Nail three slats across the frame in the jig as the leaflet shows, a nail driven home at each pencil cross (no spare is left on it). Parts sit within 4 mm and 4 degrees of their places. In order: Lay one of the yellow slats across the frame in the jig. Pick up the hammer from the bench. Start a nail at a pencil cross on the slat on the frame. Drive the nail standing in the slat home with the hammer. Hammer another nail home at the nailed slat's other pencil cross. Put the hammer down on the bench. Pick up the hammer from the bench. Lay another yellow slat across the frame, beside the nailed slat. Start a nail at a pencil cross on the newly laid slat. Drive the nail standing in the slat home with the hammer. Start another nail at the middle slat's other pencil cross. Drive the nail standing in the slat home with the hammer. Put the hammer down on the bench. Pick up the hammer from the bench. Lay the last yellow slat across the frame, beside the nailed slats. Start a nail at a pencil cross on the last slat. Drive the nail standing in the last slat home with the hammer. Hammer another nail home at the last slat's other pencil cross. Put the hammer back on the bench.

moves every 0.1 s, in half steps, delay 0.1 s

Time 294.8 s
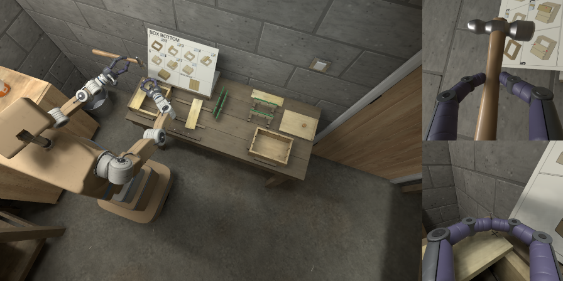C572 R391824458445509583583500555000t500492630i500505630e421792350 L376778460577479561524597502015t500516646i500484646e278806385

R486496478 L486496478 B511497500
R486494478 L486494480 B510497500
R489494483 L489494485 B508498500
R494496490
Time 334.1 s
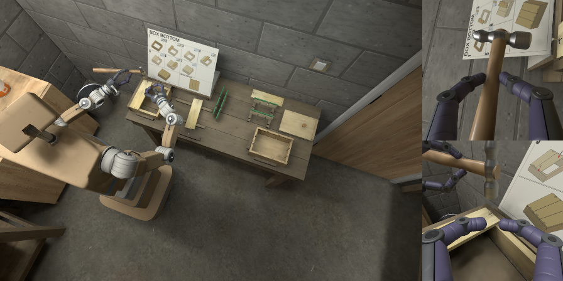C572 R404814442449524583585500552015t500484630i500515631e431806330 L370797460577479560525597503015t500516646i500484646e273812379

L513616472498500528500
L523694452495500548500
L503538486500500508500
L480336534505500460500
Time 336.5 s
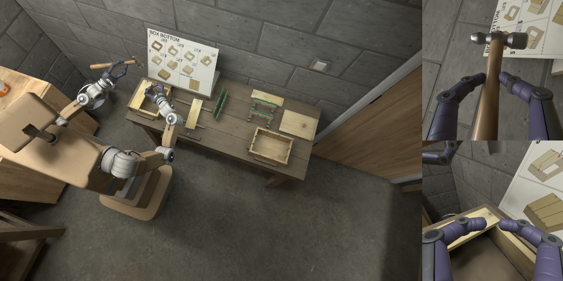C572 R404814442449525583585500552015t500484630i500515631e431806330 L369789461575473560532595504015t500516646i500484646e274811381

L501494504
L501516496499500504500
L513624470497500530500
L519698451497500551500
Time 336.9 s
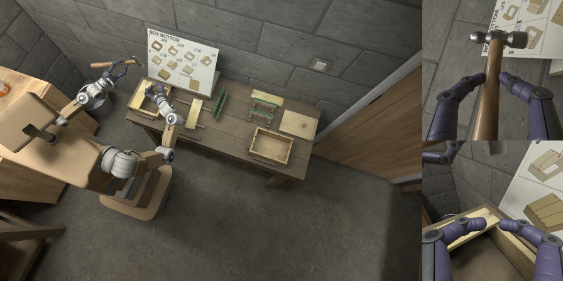C572 R404814442449525583585500552015t500484630i500515631e431806330 L369790462576475560530595501015t500516646i500484646e274811381

L501540486500500510500
L482332535501500459500e507486532
L483330537503500460500
L494452507503500488500
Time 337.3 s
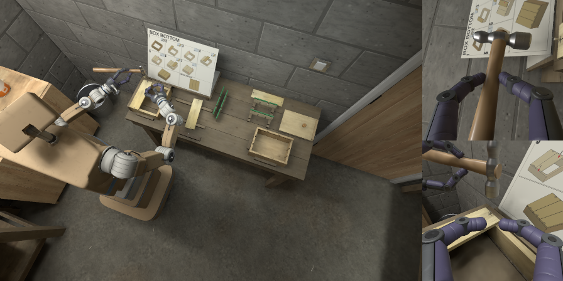C572 R404814442449525583585500552015t500484630i500515631e431806330 L370797461577480561525597500015t500516645i500484647e274811380

L511616470498500528500
L519694451497500549500
L501542486500500510500
L482332535504500458500
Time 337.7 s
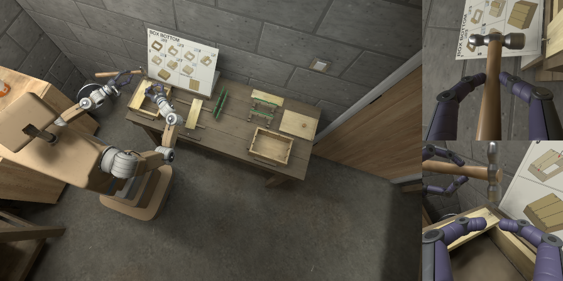C572 R403814442449525583585500552015t500484630i500515631e431806330 L372813457579491561511599499015t500515645i500483646e273813378

L481330539503500460500
L492446508501500486500
L511616470498500528500
L520696449497500549500
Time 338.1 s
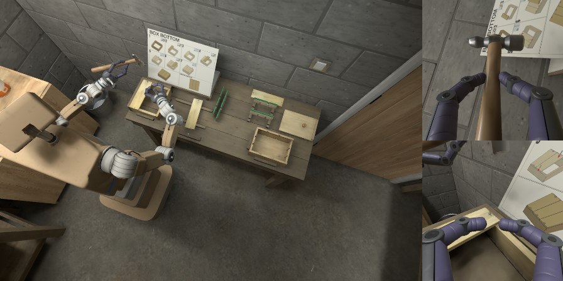C572 R404814442449525583585500552015t500484630i500515631e431806330 L370794462576478561527596500015t500516646i500484646e274812379

L503538488500500508500e496500501
L483332537503500460500
L481330537503502460500
L492452506503502488500
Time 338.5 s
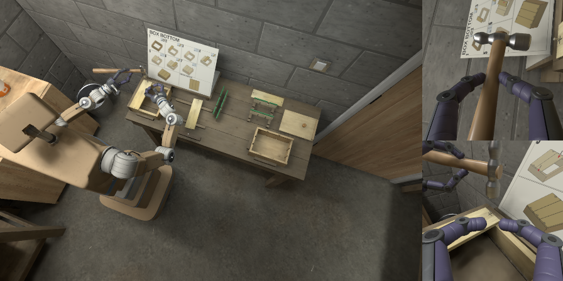C572 R404814442449525583585500552015t500484630i500515631e431806330 L370797461577481561525597500015t500516645i500484647e274811380

L511616470500500529500
L519694451497498549500
L501540486500500510500
L482338533503500460500
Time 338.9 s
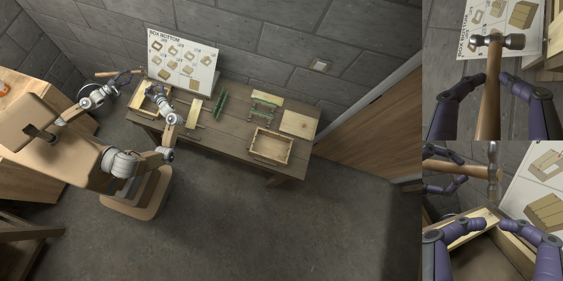C572 R403814442449525583585500552015t500484630i500515631e431807330 L372813457579491561512599499015t500516646i500484647e273813378

L481328539504500458500
L492448508501500486500
L511616470498500528500
L519694451497500549500
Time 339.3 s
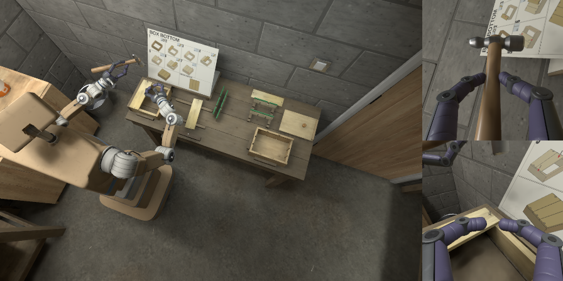C572 R404814442449525583585500552015t500484630i500515631e431806330 L369791462576476561530595500015t500516646i500484646e274811381

L503542486500500510500
L483334537503500460500e505484534
L481332537503500460500
L489426512
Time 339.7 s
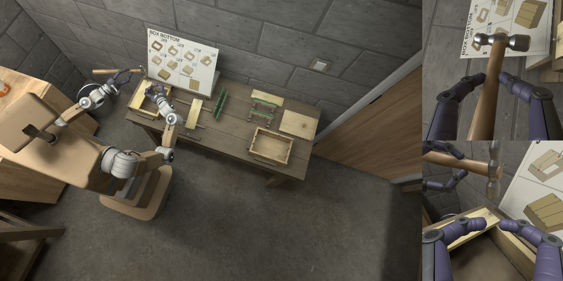C572 R404814442449525583585500552015t500484630i500515631e431806330 L370798461577481561524597500015t500516645i500484647e274812380

hold
hold
hold
hold
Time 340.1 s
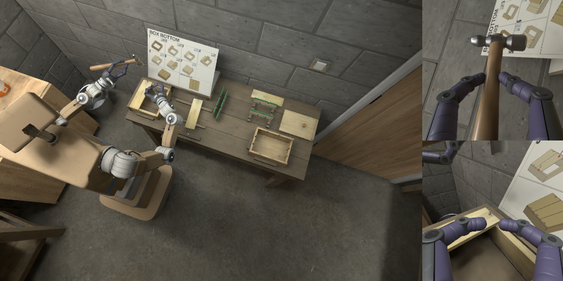C572 R404814442449525583585500552015t500484630i500515631e431806330 L369789462575475561531595500015t500516646i500484646e274811382

L498496489509500498500
L496498483513498497500
L497498485511498498500
L501516488503500505500
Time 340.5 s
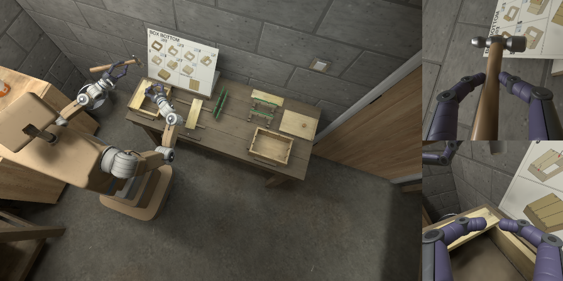C572 R404814442449525583585500552015t500484630i500515631e431806330 L369789461575472560531595505015t500516646i500484646e274811380

L516622473495500530500
L526698457491500549500
L505538487498500510500
L478334532507500461500
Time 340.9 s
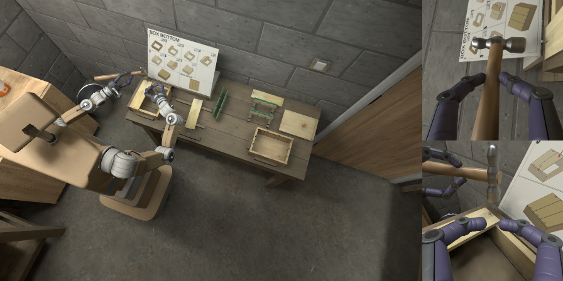C572 R404814442449525583585500552015t500484630i500515631e431806330 L372813455579488560512599503015t500515645i500483647e273813377

L475328535507500459500
L490454506503500488500i500539475
L514614473496500528500
L525696452491500547500
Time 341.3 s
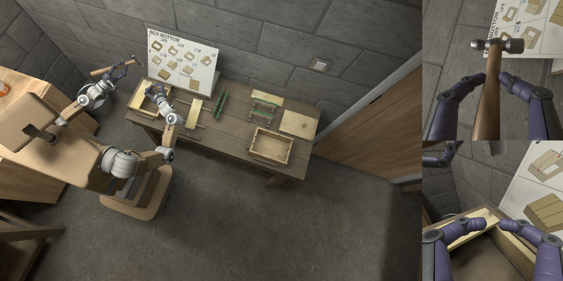C572 R404814442449525583585500552015t500484630i500515631e431806330 L369791460575473560530595506015t500516646i500484646e274812379

L503538486498500508500
L478336532507500461500e501488533
L475324537509500459500t500470484i500536478e502484537
L490454506503502488500i500538476e502494511
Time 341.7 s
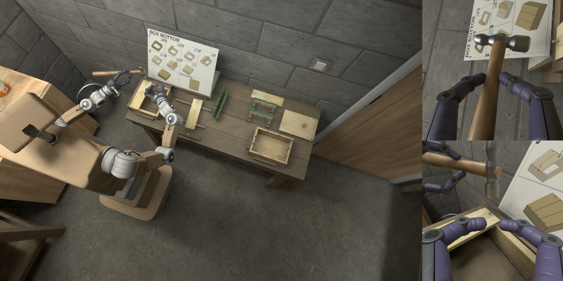C572 R404814442449524583585500552015t500484630i500515631e431807330 L370797458576477560525597505015t500516646i500484646e273812379

L514614473496500528500
L527696455491500549500
L505544487498500510500
L478334534507500461500
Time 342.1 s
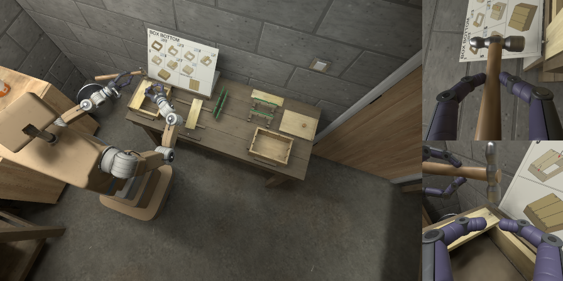C572 R404814442449525583585500552015t500484630i500515631e431806330 L372815454579490560511599502015t500516646i500485645e273813376

L475328535509500459500
L490452506503500488500
L515614471494500527500
L525696452491500547500
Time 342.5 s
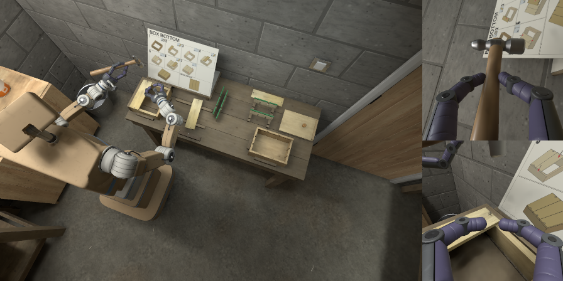C572 R404814442449525583585500552015t500484630i500515631e431806330 L369794459576475560527596506015t500515645i500484646e273812378

L503544486500500510500
L478338534509500461500t500473486e501488533
L477328536509500459500e502486535
L490448506503500488500e504494511
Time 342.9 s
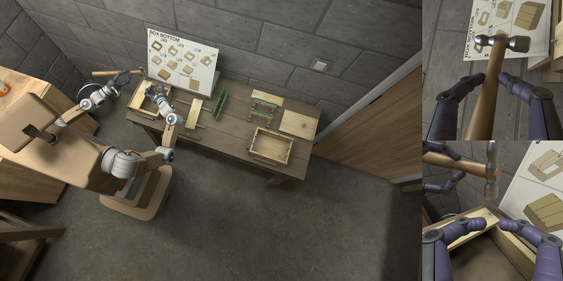C572 R404814442449524583585500552015t500484630i500515631e431807331 L370798458577477560524597506015t500515645i500483647e273812379

L514614473494500527500
L525694454491500547500
L503540486498500510500
L478334534507500461500
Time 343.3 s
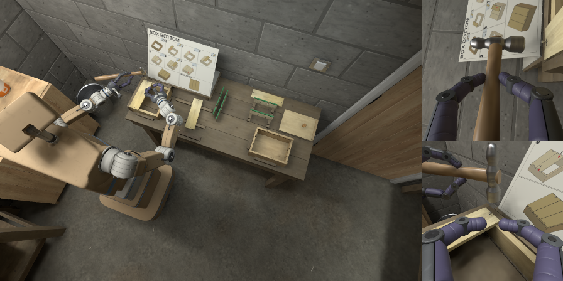C572 R404814442449525583585500552015t500484630i500515631e431806330 L372814455579489560512599503015t500515645i500483646e273813376

L477326536509500459500
L490434510
hold
hold
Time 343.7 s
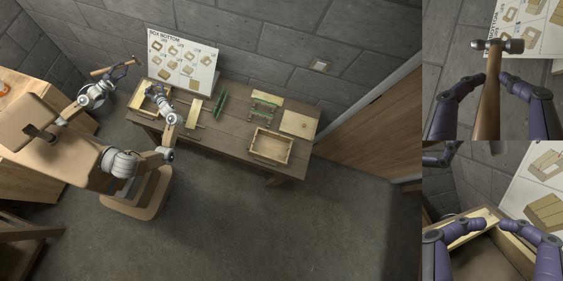C572 R404814442449525583585500552015t500484630i500515631e431806330 L369790460575472560530595507015t500516646i500484646e274812380

hold
hold
L499498494499500496500
L501520486498502502500
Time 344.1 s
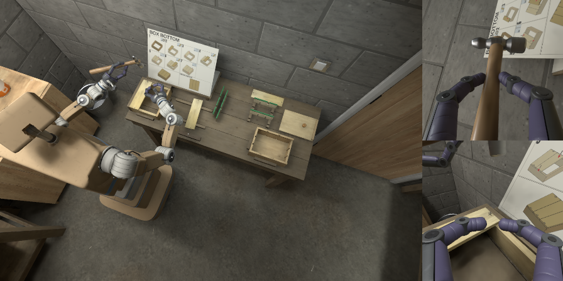C572 R404814442449525583585500552015t500484630i500515631e431806330 L369790460575472560531595507015t500516646i500484646e274812380

L516626465493500529500
L525698452489500547500
L503538488498500508500
L478338532509500461500e499488533
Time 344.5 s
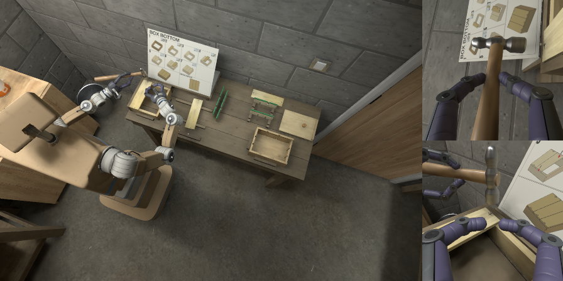C572 R404814442449525583585500552015t500484630i500515631e431806330 L372816453579490560512599501015t500517646i500485645e274814375

L475328535509500461500t500470484i500536478e502486535
L490454506503500488500t500472485i500539476
L514616473494500527500
L527694455491500549500
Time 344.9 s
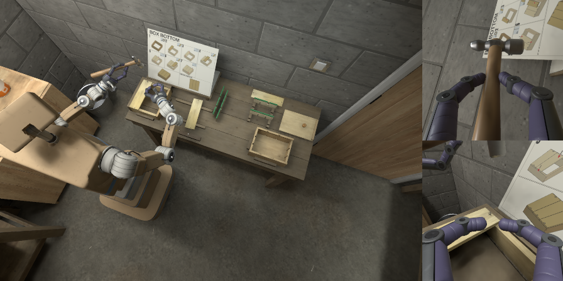C572 R404814442449525583585500552015t500484630i500515631e431806330 L369792459575472560531595505015t500516646i500484646e273812379

L503534488498500508500
L478340532507500461500
L475326535509500459500
L492454506503502488500
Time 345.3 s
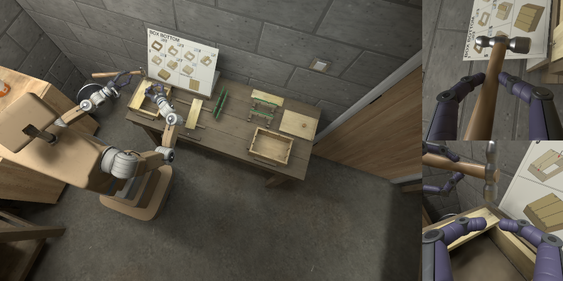C572 R404814442449524583585500552015t500484630i500515631e431806330 L370798458576477560526597504015t500515645i500483647e274813377

L514616473494500527500
L525696452491500549500
L503536486500500508500
L478334534509500459500e501488533
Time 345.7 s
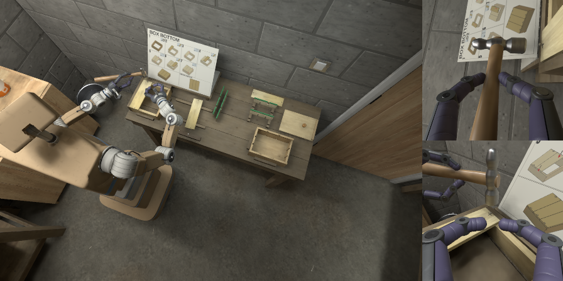C572 R404814442449525583585500552015t500484630i500515631e431806330 L372814454579489560513599502015t500515645i500483647e274814375

L475328535509500459500e502486535
L490456506502500490500t500474487i500540474
L514616473494500527500
L527694455491500547500
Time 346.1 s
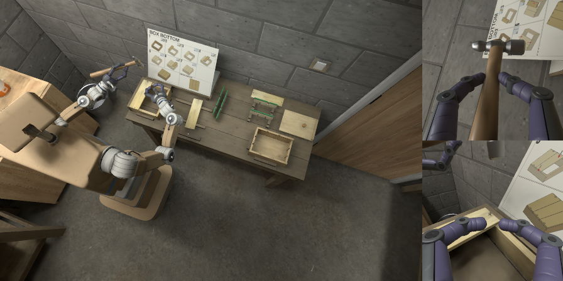C572 R404814442449525583585500552015t500484630i500515631e431806330 L369792459575473560530595505015t500516645i500484647e273812379

L505538487498500510500t500472485i500538476
L478338532509500461500
L475332535509500461500i500536478
L487430511504500482500
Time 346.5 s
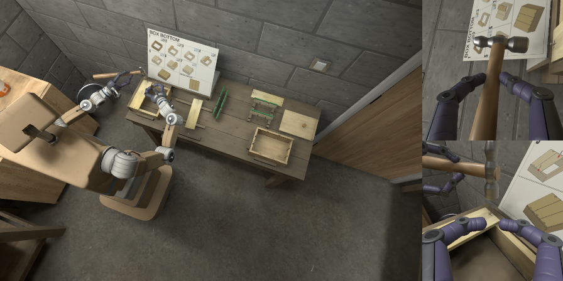C572 R404814442449524583585500552015t500484630i500515631e431806331 L370799457577477560525597505015t500516645i500484646e274813377

hold
L499494496i500538476
hold
hold
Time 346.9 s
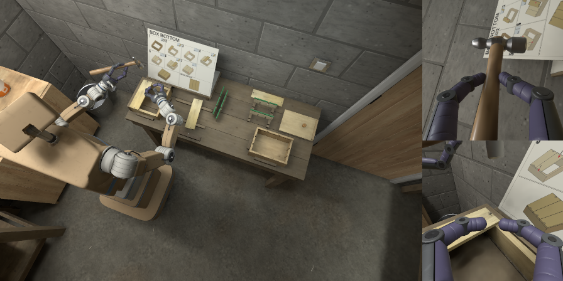C572 R404814442449525583585500552015t500484630i500515631e431806330 L369790459575471560532595506015t500516645i500484646e274812379

L499498494507500497500
L500500490513498497500
L500498492511498496500
L502516492503500503500
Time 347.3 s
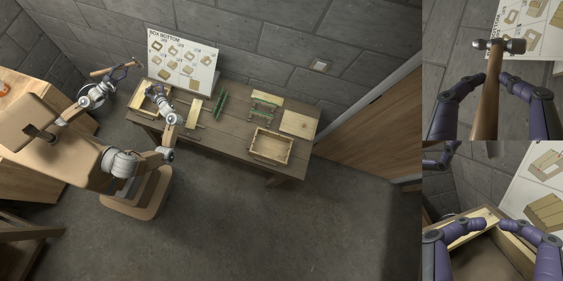C572 R404814442449525583585500552015t500484630i500515631e431806330 L369791458574468559533594510015t500516645i500484646e274812378

L516622473493500531500
L526696457487500548500
L505542487498500510500
L479338530511500461500
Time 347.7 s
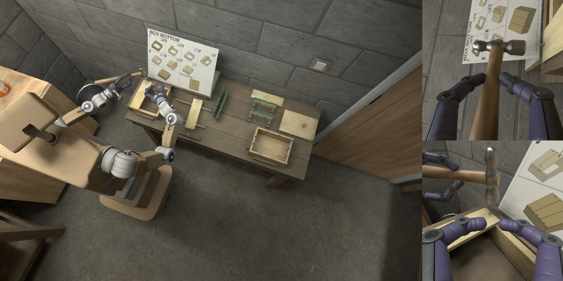C572 R404814442449525583585500552015t500484630i500515631e431807330 L372815453579484560514599507015t500515645i500483647e274814375

L476330533511500461500
L490446508503500486500e498494516
L514614474492500527500e492504492
L526694457489500549500
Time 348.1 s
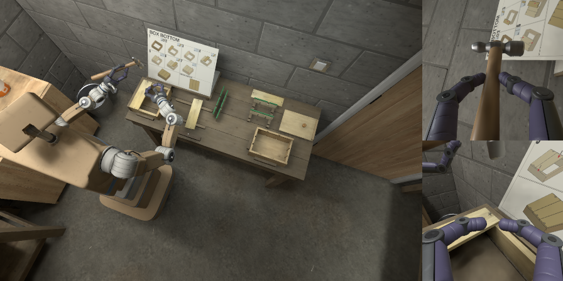C572 R404814442449525583585500552015t500484630i500515631e431806331 L369793457575468558531594512015t500516645i500484646e274812378

L503540486498500510500
L476336532509500461500
L475332535511500461500
L490450506503502488500t500473487i500540475
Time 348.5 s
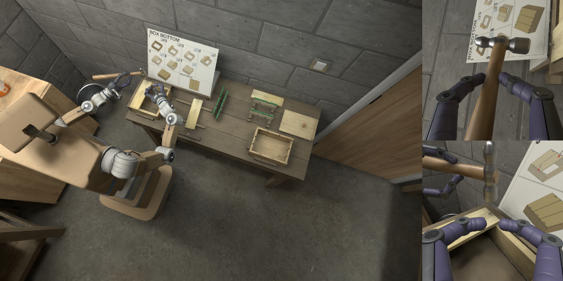C572 R404814442449524583585500552015t500484630i500515631e431807331 L370799456576473559526596510015t500516645i500484647e274813377

L515616471494500527500
L527696455489500547500
L505538489498500508500
L478336532509500461500
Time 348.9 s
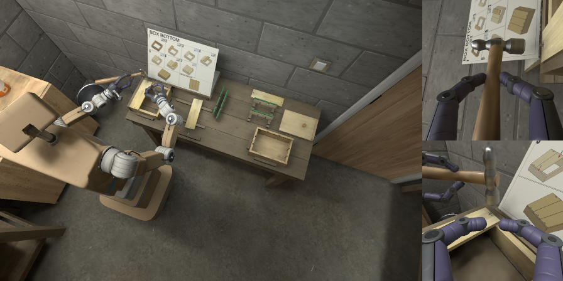C572 R403814442449525583585500552015t500484630i500515631e431807330 L372815453579484559514599507015t500516645i500484646e274814375

L476332533511500461500t500470484i500536477
L490450506503500488500
L514614473494500527500
L527696455489500547500
